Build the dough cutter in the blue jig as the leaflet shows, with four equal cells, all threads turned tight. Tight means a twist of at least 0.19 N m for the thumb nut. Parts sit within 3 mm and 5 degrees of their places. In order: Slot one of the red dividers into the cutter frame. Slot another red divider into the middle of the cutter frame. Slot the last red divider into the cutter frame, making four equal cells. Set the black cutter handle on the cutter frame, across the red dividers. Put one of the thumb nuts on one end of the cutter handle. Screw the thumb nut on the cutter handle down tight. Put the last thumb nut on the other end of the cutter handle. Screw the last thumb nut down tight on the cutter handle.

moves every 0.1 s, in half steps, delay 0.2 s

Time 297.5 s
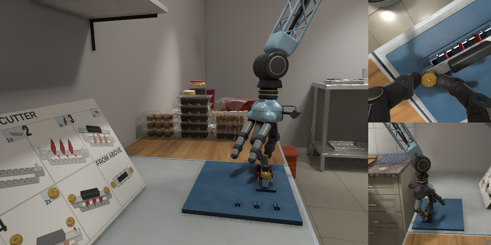C511 R566565455495600495424493436022t500475675i530615664m500521677r470615665e633399469

R501498498502604501500i500492505r500492505
R501498498502608501500i500492505r500492505
R499498497500612500500i500492505m500491497r500492505
R498498499500614500500i500492504r500493504
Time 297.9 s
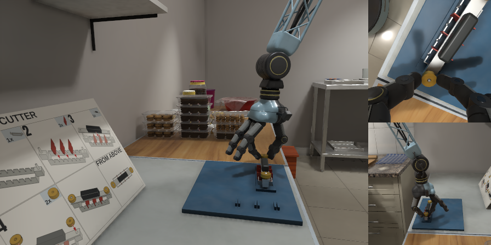C511 R566565455493600500400493496022t500475675i530605671m500521677r470605671e629395453

R500500500502614501500
R500500500502614501500e480502422
R500498500502588501500i500497501
R500498500500542500500
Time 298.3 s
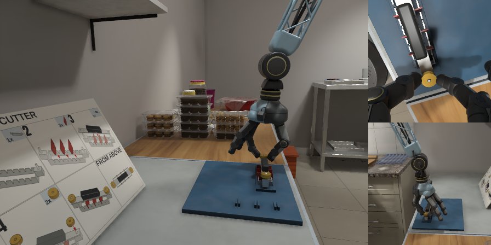C511 R567565455495600505431493572022t500476675i530597675m500521677r470598676e624395436

hold
R500500500
hold
R500498500500494500500t500503499m500495499
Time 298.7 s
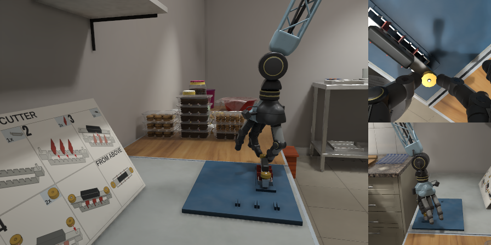C511 R567565456497600506455493589022t500475675i530594676m500521677r470597676e623396433

R500498500500482500500t500499500m500499500
R500500500500454500500m500501500
R500500500500418500500t500499500
R502500501500394500500
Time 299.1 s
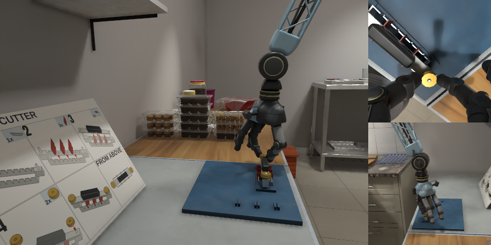C511 R566565455496600506446493584024t500474675i530594676m500522677r470597676e624395436

R502500501500388500500
R502500501500390500500
R501500503500392500500
R499500502500392500500
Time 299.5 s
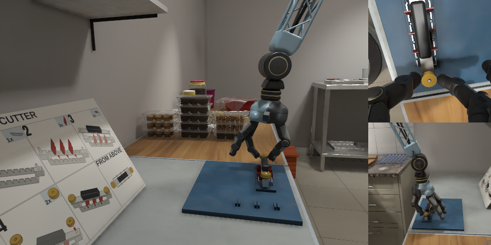C511 R566565455493600502403493523025t500474675i530594676m500522677r470597676e628395451

R500500500500394500500
R500500500498398499500e522524586
R499500502498428499500
R498498503500470500500
